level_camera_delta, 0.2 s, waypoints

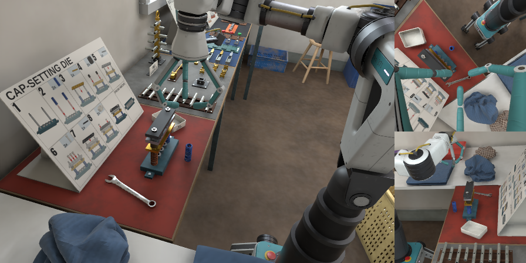R 5 372 576, 0 100 0, 10 0 -100, 40, tips 0 -26 169, 23 13 169, -23 13 169. Base. Camera 597, 6 60 80, 100 -9 0

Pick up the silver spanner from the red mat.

R470515486499438501484t500504498i496497498m504498498 B500500500
